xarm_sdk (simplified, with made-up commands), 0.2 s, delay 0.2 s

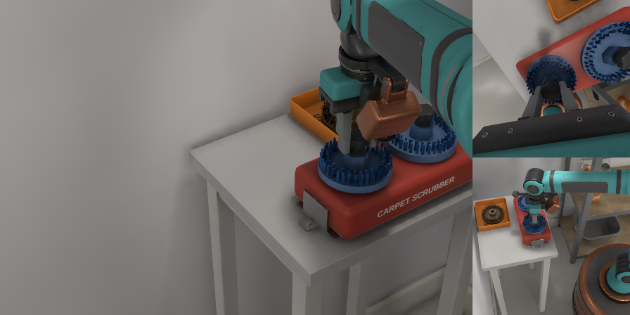R 551 -190 125, 0 0 -100, -17 -99 0, 33. Camera -140 375 753, 71 -37 -60, -49 -87 -3
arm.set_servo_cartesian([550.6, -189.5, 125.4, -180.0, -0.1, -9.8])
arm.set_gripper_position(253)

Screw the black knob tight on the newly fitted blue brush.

arm.set_servo_cartesian([550.6, -189.4, 125.1, -179.9, 0.0, 24.7])
arm.set_gripper_position(330)
